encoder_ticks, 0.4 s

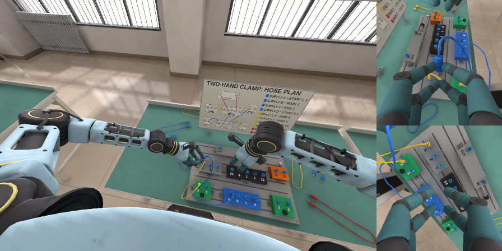R joints 58 57 -77 130 67 -86 104, 353 -159 246, 3 6 -100, 84 -54 0, 14, tips 19 -15 131, 19 15 131, -19 15 131, -19 -15 131. L joints 68 51 -110 118 77 -18 67, 352 7 202, 8 -76 -65, -99 -10 0, 6, tips 18 10 130, 19 -11 130, -19 -4 132, -19 6 132. Torso joints 887. Base. Camera 127 13 766, 58 11 -81, 18 -98 0
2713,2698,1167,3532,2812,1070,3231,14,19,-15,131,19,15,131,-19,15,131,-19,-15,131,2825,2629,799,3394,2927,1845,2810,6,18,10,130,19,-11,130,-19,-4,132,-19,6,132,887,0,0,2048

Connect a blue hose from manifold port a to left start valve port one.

2685,2853,1270,3473,3090,1320,2663,14,19,-15,132,19,15,131,-19,16,131,-19,-16,131,2907,2352,887,3251,2887,1565,3036,0,18,-7,121,19,16,116,-19,26,112,-19,-24,112,887,0,0,2048
